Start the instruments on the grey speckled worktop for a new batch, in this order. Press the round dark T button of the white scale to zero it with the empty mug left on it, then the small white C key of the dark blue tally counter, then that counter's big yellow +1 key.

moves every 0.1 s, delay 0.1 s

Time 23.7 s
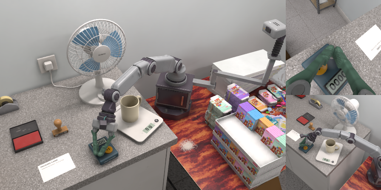C540 R459698397478573435405499532000

hold
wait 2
R501496501
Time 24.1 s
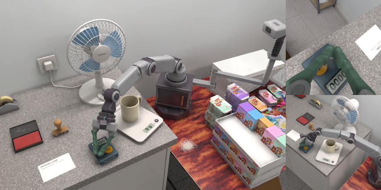C540 R459698397478573435405499532000

R503492502
R509490505
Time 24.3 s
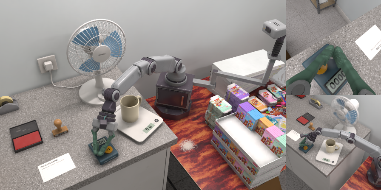C540 R460697397478573435405500532000

R515493509
R517498511
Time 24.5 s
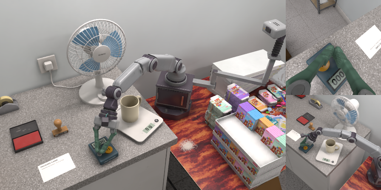C540 R462695398478573435405500532000

R515504511
R510507507
